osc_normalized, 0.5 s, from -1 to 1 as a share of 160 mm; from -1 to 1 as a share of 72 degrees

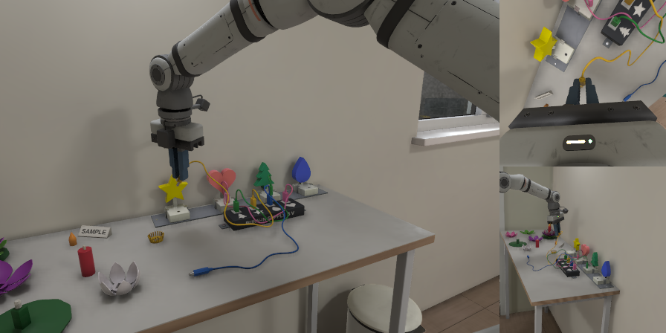R 656 389 153, 18 -1 -98, -71 -70 -12, 10. Camera -40 432 339, 93 -28 -25, -29 -96 -2

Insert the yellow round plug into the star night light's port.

[0.385, 0.044, -0.332, -0.340, -0.246, 0.010, 0.99]
